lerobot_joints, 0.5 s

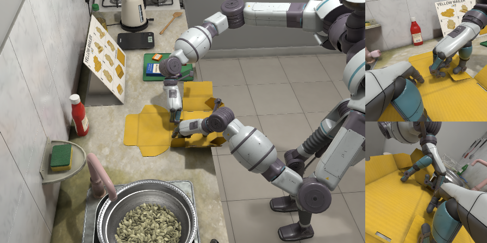R joints 94 36 -93 79 119 -50 -61, 754 -47 914, 0 10 -99, 5 99 10, 18, tips 24 30 133, 26 80 134, 9 55 89. L joints 48 31 -37 110 33 -72 50, 703 54 918, -1 -37 -93, -100 4 0, 84, tips 22 15 150, 22 -126 154, 9 -54 92. Torso joints 515. Base. Camera 842 1146 2112, -7 -70 -71, -100 9 1
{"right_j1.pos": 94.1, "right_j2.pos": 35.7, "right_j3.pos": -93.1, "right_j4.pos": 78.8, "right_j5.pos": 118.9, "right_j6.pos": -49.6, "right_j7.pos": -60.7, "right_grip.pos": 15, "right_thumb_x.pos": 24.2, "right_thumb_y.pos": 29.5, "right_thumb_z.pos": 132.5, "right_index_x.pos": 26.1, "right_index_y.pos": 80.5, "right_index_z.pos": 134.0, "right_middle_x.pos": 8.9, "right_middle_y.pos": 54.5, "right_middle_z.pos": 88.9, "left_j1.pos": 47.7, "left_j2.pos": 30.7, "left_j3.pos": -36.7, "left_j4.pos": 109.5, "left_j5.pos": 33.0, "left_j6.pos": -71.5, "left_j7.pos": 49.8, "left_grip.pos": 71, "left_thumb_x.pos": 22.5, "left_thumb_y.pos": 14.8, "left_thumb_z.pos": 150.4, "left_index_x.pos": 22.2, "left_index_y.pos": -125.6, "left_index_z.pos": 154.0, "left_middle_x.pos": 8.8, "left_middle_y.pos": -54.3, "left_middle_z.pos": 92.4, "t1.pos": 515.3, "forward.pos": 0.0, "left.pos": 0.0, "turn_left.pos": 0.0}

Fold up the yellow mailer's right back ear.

{"right_j1.pos": 104.3, "right_j2.pos": 31.4, "right_j3.pos": -103.6, "right_j4.pos": 79.1, "right_j5.pos": 108.4, "right_j6.pos": -56.3, "right_j7.pos": -47.0, "right_grip.pos": 4, "right_thumb_x.pos": 24.7, "right_thumb_y.pos": 37.7, "right_thumb_z.pos": 130.9, "right_index_x.pos": 27.6, "right_index_y.pos": 72.0, "right_index_z.pos": 132.2, "right_middle_x.pos": 8.9, "right_middle_y.pos": 54.5, "right_middle_z.pos": 86.5, "left_j1.pos": 47.1, "left_j2.pos": 30.4, "left_j3.pos": -37.3, "left_j4.pos": 108.5, "left_j5.pos": 32.8, "left_j6.pos": -70.1, "left_j7.pos": 49.1, "left_grip.pos": 58, "left_thumb_x.pos": 18.8, "left_thumb_y.pos": 7.8, "left_thumb_z.pos": 151.4, "left_index_x.pos": 23.6, "left_index_y.pos": -112.5, "left_index_z.pos": 156.9, "left_middle_x.pos": 8.8, "left_middle_y.pos": -54.3, "left_middle_z.pos": 92.5, "t1.pos": 514.3, "forward.pos": 0.0, "left.pos": -0.1, "turn_left.pos": 0.0}
